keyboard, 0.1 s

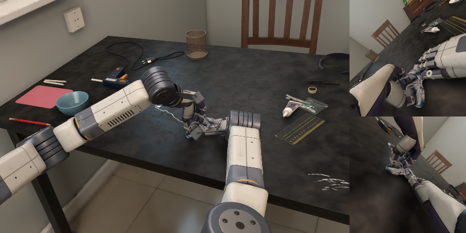R 81 646 763, 0 99 16, -1 -16 99, 29, tips 55 104 75, 27 142 99, 4 153 102, -18 145 97, -39 121 87. L -9 602 846, 4 100 5, -55 7 -83, 37, tips 15 -21 124, 21 -73 125, 4 -73 125, -13 -74 121, -28 -76 109. Base. Camera 1371, -6 56 83, 99 11 0

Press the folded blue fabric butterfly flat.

R> a1 s1 index -1 -2 3 L> d1 e2 z4 thumb 0 1 0
